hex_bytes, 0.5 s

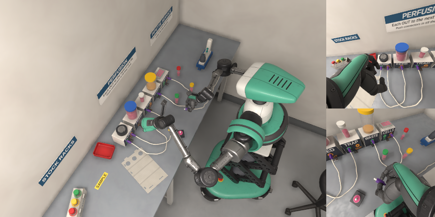R 115 1461 954, -34 86 -39, -23 32 92, 2, tips 18 34 106, 18 58 108, 6 45 63, -10 42 56, -22 42 51. L -113 1333 780, 2 93 36, 100 0 -5, 16, tips 17 -25 107, 17 -69 108, 6 -44 74, -10 -40 66, -21 -39 60. Base. Camera 1594, -2 83 55, 100 3 0

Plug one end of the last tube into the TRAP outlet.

978A526A677B87DC63FFF800800800800800800800800800800800800800800800800800800800800800D54800800800800800800800800800800800800800800800800800800
